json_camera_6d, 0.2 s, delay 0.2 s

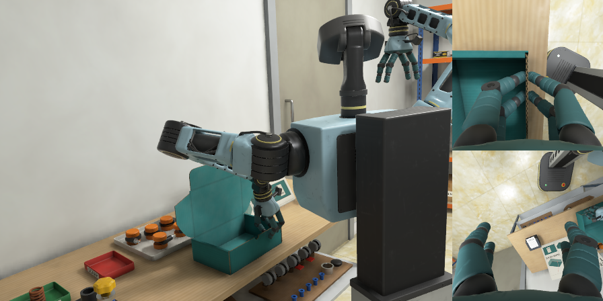R 575 -246 1303, 7 98 20, -92 14 -36, 112, tips 19 -66 131, 19 66 131, -19 66 131, -19 -66 131. L 154 273 1307, 24 90 37, 73 9 -68, 0, tips 19 6 130, 19 -8 130, -19 -8 130, -19 6 131. Base. Camera 607, -7 -98 -20
{"right": {"position": [0.575, -0.246, 1.303], "rotation": [0.378, 0.158, -0.912, -0.923, 0.144, -0.358], "gripper": 0.112, "thumb": [0.019, -0.066, 0.131], "index": [0.019, 0.066, 0.131], "middle": [-0.019, 0.066, 0.131], "ring": [-0.019, -0.066, 0.131]}, "left": {"position": [0.154, 0.273, 1.307], "rotation": [0.646, -0.428, 0.632, 0.725, 0.086, -0.683], "gripper": 0.000, "thumb": [0.019, 0.006, 0.130], "index": [0.019, -0.008, 0.130], "middle": [-0.019, -0.008, 0.130], "ring": [-0.019, 0.006, 0.131]}, "base": [0.000, 0.000, 0.000]}

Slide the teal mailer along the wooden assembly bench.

{"right": {"position": [0.575, -0.246, 1.303], "rotation": [0.379, 0.159, -0.912, -0.922, 0.144, -0.358], "gripper": 0.112, "thumb": [0.019, -0.066, 0.131], "index": [0.019, 0.066, 0.131], "middle": [-0.019, 0.066, 0.131], "ring": [-0.019, -0.066, 0.131]}, "left": {"position": [0.174, 0.266, 1.329], "rotation": [0.646, -0.428, 0.631, 0.725, 0.086, -0.683], "gripper": 0.000, "thumb": [0.019, -0.008, 0.123], "index": [0.019, 0.014, 0.118], "middle": [-0.019, 0.015, 0.118], "ring": [-0.019, -0.016, 0.117]}, "base": [0.000, 0.000, 0.000]}
